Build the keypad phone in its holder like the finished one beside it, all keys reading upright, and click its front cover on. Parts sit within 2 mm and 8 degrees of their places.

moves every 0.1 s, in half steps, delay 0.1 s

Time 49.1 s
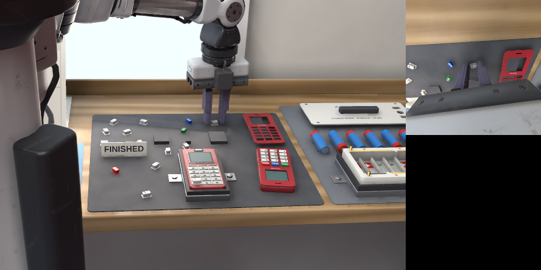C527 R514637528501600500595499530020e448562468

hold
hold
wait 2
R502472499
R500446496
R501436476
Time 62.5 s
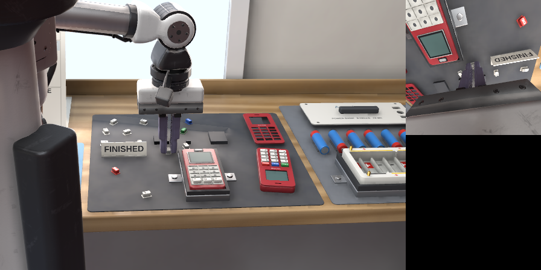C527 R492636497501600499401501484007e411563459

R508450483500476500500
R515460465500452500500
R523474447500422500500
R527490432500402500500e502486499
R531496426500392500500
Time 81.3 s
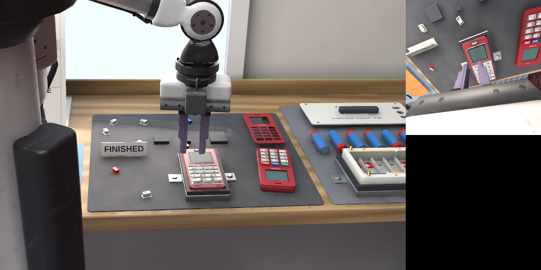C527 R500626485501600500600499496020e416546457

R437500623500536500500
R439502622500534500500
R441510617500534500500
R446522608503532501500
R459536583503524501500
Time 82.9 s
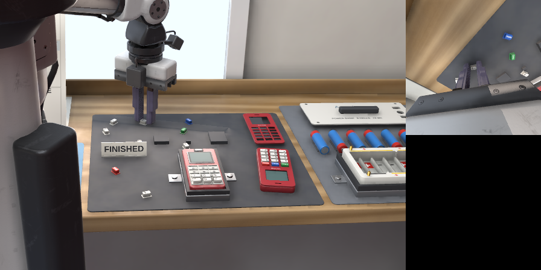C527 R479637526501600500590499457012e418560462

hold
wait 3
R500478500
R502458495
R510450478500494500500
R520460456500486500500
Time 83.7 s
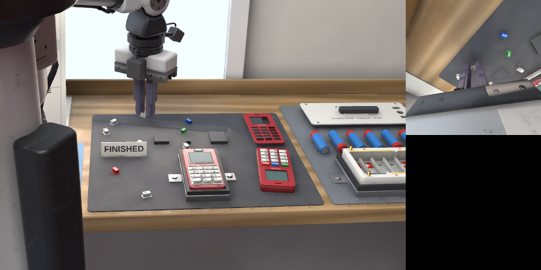C527 R480631525501600500591499458012e418558461

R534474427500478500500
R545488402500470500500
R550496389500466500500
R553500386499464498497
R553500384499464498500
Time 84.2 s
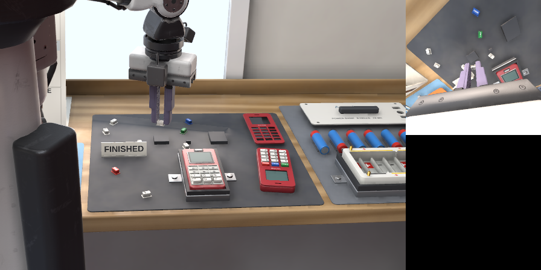C527 R491627500501600501599499483013e414548457

R553500384498466501500
R552504388498466501500
R548508399498468501500
R536512421499476498500
R522512449499484498500
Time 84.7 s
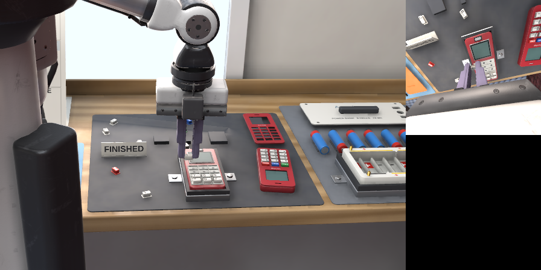C527 R503628473500600500599500511012e418542457

R511512476
R505514491
R502512499
R499508503
hold
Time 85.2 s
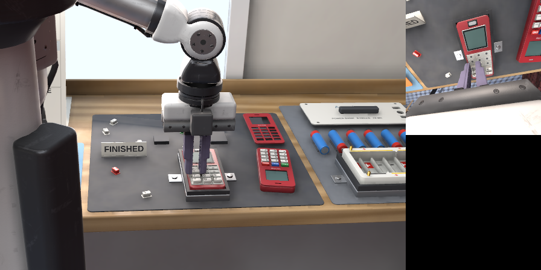C527 R504631470501600500599499515012e419543458

hold
R500500500
hold
R500500500500500500508
hold
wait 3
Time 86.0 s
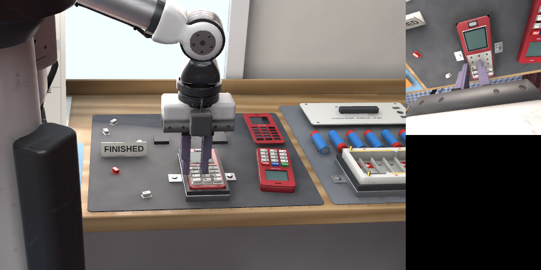C527 R504631470501600500599499515020e419543458

hold
R500490500500500500495
R500480500500504500500
R500478504500514500500
R498482512500530500500
R498490520500552500500
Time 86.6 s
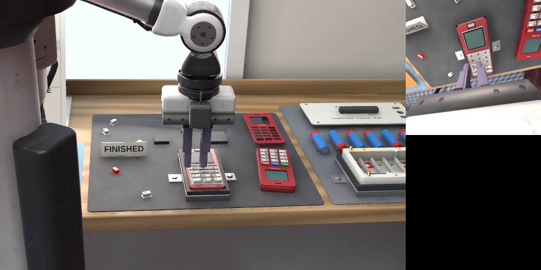C527 R504627471501600500600499504015e419542457

R497496529500574500500e493526505
R496500537500594500500e492536508
R496500541500608500500
R494500542500612500500
R495500544500614500500
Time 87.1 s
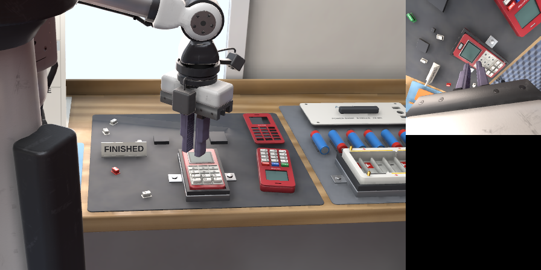C527 R503627480501600499570499429015e417549459

R495500544500614500500
R495500544500616500500
R495500544500616500500
R495502544502614499500
R496502541502614499500
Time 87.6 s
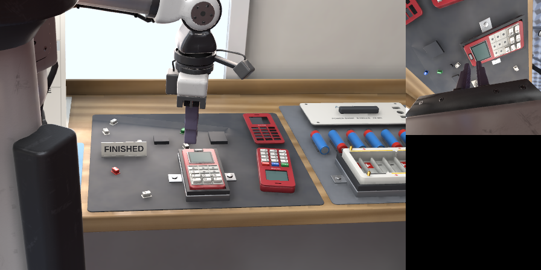C527 R502626491500600499485499401015e418554460

R496502541500610500500
R496508537500598500500
R496520530500580500500
R495536519502558499500
R499544513502536499500
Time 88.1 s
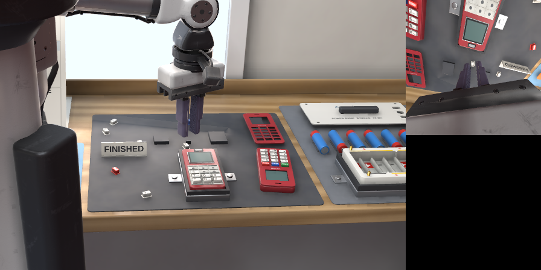C527 R501630500501600499414500449015e420561462

R500538504500516500500
R501526502
R500514500
hold
hold
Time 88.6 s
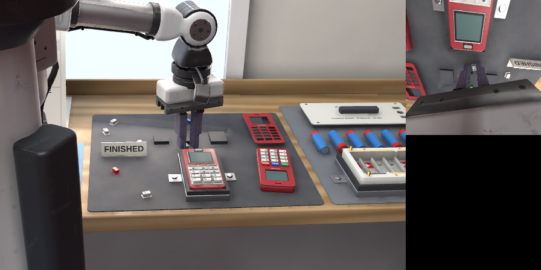C527 R501637501501600499411500455015e420564463

hold
R498498501500502500500
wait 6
R500500500500500500492
hold
hold
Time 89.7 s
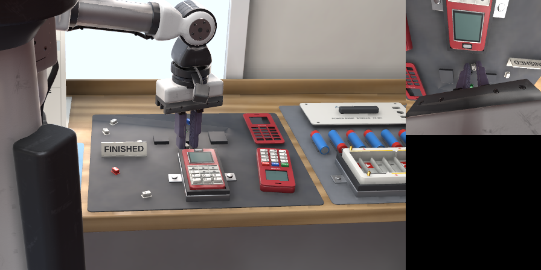C527 R501636501501600499410500456014e420564463

hold
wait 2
R500478500
R502458495500494500500
R511452474500468500500
R523460451500440500500
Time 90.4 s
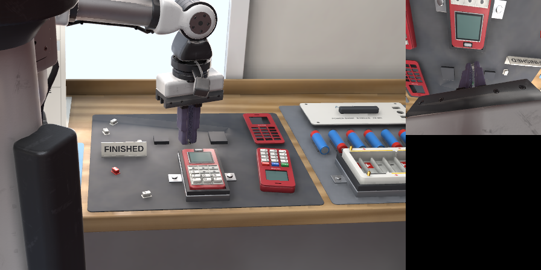C527 R501631500501600499412500453007e420560462

R534474427500416500500
R539488414500400500500
R540500407500392500500
R539506409500392500500
R533508425499412498500
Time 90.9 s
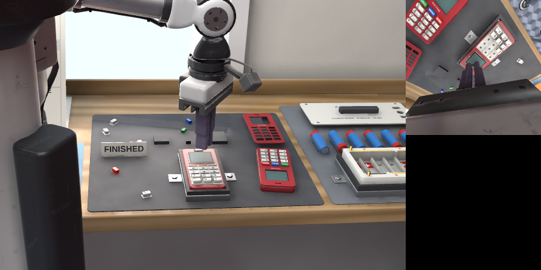C527 R510627480500600500474500403007e423553462

R523506447499436498500
R510508472498464501500
R502512490
R502512499
R500508500
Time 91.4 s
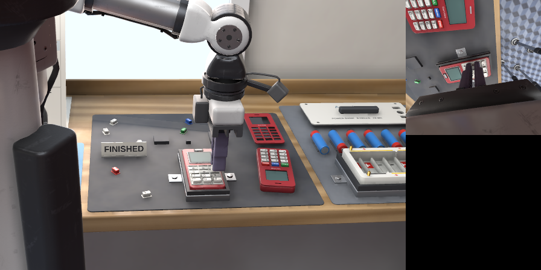C527 R514629470500600500514500401007e426552463

R500504500
hold
hold
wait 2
R500500500500500500508
hold
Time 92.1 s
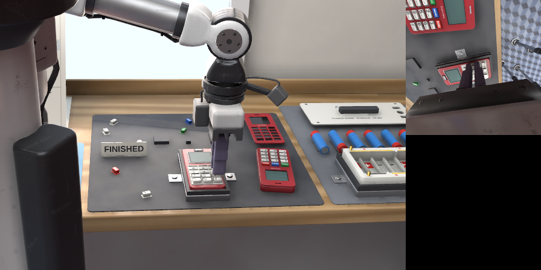C527 R514630470500600500513500401007e426553463

hold
hold
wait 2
R500492500500500500505
R495484504
R479482518500496500500
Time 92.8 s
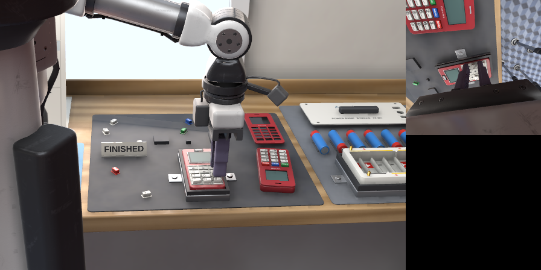C527 R514629470500600500513500401020e425552463

R459486535500492500500
R429490559500486500500e440504478
R408496574500482500500
R395500584500480500500
R392500588500480500500
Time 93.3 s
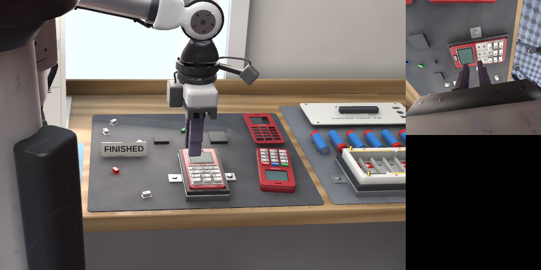C527 R498626484500600500524499403020e411552457

R392500588500480500500
R394502587500478500500
R397510585501480502500
R405520578501482502500
R428534559503486501500
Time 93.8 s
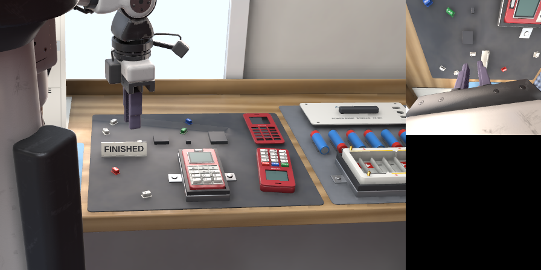C527 R473627504501600499540499408020e401554451

R453544538502490499500
R477540518
R493528505
R502514499
hold
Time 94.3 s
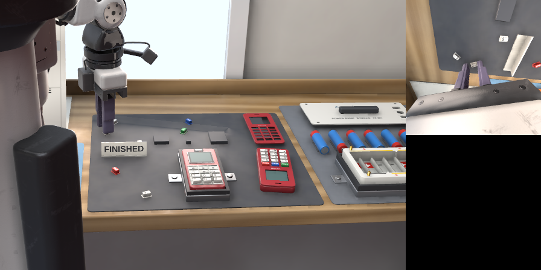C527 R462636513501600500547499412020e399560451

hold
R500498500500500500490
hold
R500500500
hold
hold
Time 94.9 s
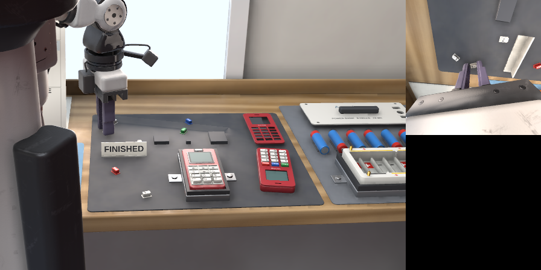C527 R462637513501600500547499412012e399560451

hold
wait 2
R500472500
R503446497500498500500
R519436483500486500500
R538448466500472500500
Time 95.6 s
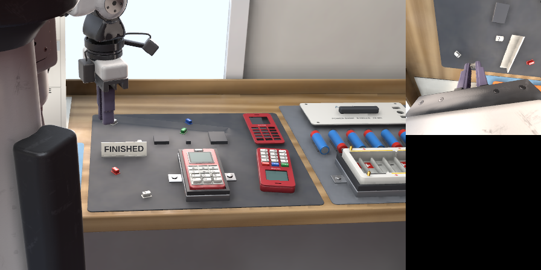C527 R463630513501600500548500412012e399557450

R563468445500454500500
R583486425500438500500
R596496413500430500500
R597498411500426500500
R597500411499426498500
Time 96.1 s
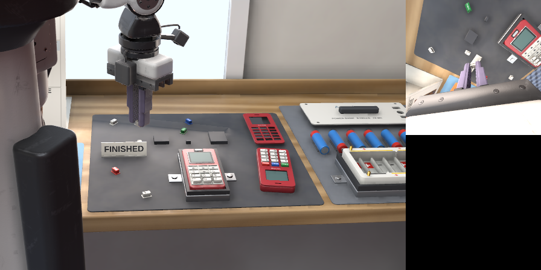C527 R484624493500600501587500451012e405546452

R597500411499426498500
R594506414499428498500
R587514419500434500500
R565520439498450501500
R543522462497468499500
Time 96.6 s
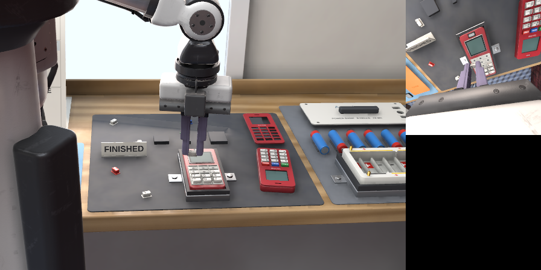C527 R505625473500600501600500503012e418541457

R519520483499484498500
R506516493
R500512500
R498510501
hold
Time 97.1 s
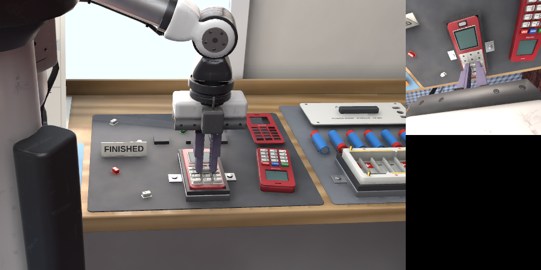C527 R509630470501600500599499514012e423542459

hold
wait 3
R500500500500500500508
hold
hold
hold
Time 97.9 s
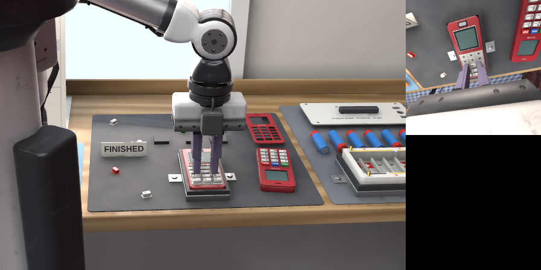C527 R508630470501600500599499513020e423543459

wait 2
R500492500
R497484503500498500500
R486482517500492500500
R473484533500484500500
R453490557500474500500
